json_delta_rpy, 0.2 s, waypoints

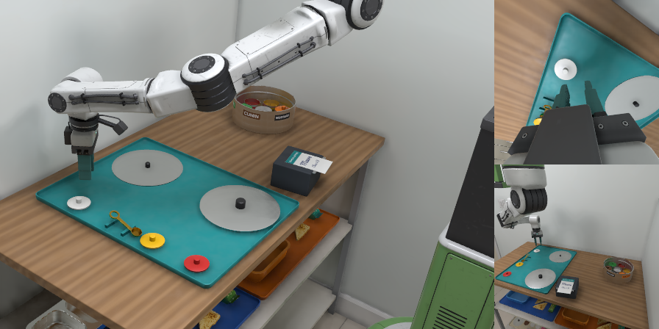R 786 360 91, 0 0 -100, 63 -78 0, 32. Base. Camera -203 1237 893, 45 -74 -50, -82 -56 10

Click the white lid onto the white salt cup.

{"arm": {"position": {"x": 0.1, "y": 27.6, "z": -18.0}, "rotation": {"roll": 0.3, "pitch": -0.2, "yaw": 0.0}}, "base": {"forward": 0.2, "left": -0.2, "turn_left": 0.0}}
